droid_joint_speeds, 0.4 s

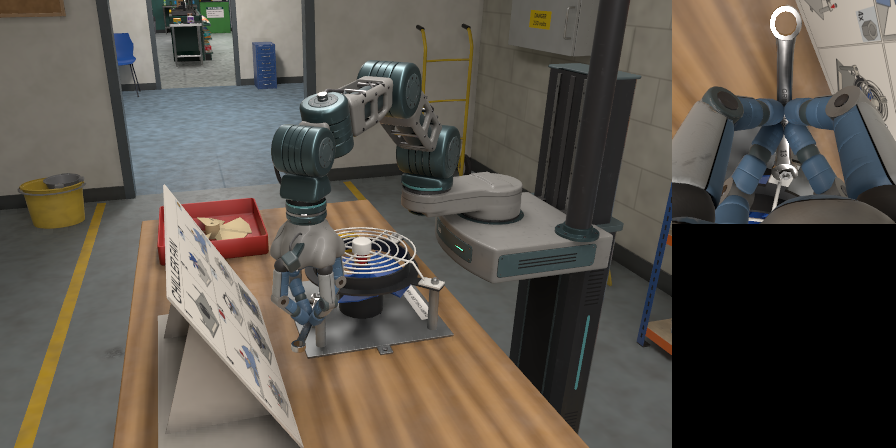R joints -4 -42 45 60 -3 75 119, 566 372 117, -1 1 -100, 34 -94 -1, 8, tips 0 -13 155, 14 0 155, 0 14 156, -14 0 156. Torso joints 597. Base. Camera 724 1158 597, -23 -90 -38, -97 25 -1

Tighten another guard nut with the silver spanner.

[-0.03, -0.08, -0.02, 0.04, 0.04, -0.02, -0.19, 1.00, 0.000, 0.000, 0.000, 0.000, 0.000, 0.000, 0.000, 0.000, 0.000, 0.000, 0.000, 0.000, 0.000, 0.001, 0.000, -0.010]
